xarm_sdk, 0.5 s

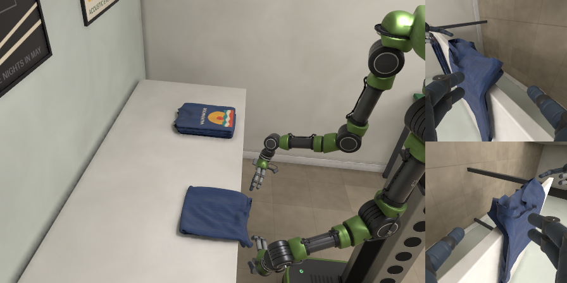R 486 -188 17, 28 78 -56, -12 61 78, 84, tips 0 -51 145, 12 49 147, -12 50 147. L 489 185 17, 26 -78 -56, 13 61 -78, 83, tips 0 51 146, 12 -49 147, -12 -49 147. Base. Camera 631 1045 1175, 4 -80 -59, -99 -9 5
right.set_servo_cartesian([486.2, -187.6, 16.7, 125.6, 15.1, 171.1])
right.set_gripper_position(564)
right.move_thumb(0.0, -51.1, 145.2)
right.move_index(11.5, 49.5, 146.7)
right.move_middle(-11.5, 49.7, 146.7)
left.set_servo_cartesian([489.5, 185.0, 16.9, -125.6, 15.3, -172.2])
left.set_gripper_position(558)
left.move_thumb(0.0, 50.6, 145.8)
left.move_index(11.5, -49.3, 147.0)
left.move_middle(-11.5, -49.4, 146.7)
base.move(0.0, 0.0, 0.0)

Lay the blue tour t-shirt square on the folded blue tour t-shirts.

right.set_servo_cartesian([508.4, -180.3, -0.6, 117.2, 22.2, 171.2])
right.set_gripper_position(622)
right.move_thumb(0.0, -55.3, 145.2)
right.move_index(11.5, 54.7, 146.7)
right.move_middle(-11.5, 53.9, 146.7)
left.set_servo_cartesian([511.5, 175.6, 0.5, -117.3, 21.7, -171.6])
left.set_gripper_position(624)
left.move_thumb(0.0, 55.5, 145.7)
left.move_index(11.5, -54.2, 146.9)
left.move_middle(-11.5, -54.3, 146.7)
base.move(0.1, -0.1, 0.0)
